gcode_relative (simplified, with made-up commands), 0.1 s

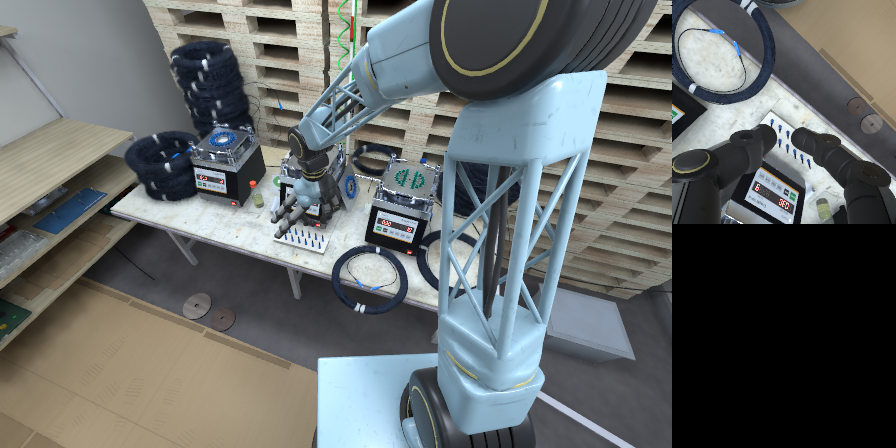R 569 237 364, -1 0 -100, -29 96 0, 13, tips 0 -19 176, 30 125 157, 0 17 178, -30 125 157. Base. Head -2 50. Camera 18 200 989, 65 -2 -76, -4 -100 0

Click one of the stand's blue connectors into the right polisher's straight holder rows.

G91 G1 X0.3 Y0.9 Z0.0 A0.0 B0.0 C0.0 S12.8
M100 (base) -0.1 0.0 -1.7
